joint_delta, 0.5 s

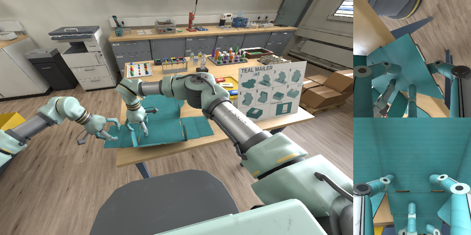R joints 92 -6 -103 64 -110 94 72, 529 95 18, -1 1 -100, -84 54 1, 79, tips 0 -48 147, 42 24 147, -41 23 147. L joints 68 51 -71 91 -107 91 96, 515 227 7, -2 -47 -88, 3 88 -47, 46, tips 0 31 132, 26 -16 133, -27 -16 133. Torso joints 326. Base. Head -11 46. Camera 102 -14 512, 68 -14 -72, -19 -98 0

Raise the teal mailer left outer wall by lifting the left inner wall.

R488499493503490488511502t500500500i498501502m497502502 L522494520509526520508501t500500500i500500500m500500499 B500500500
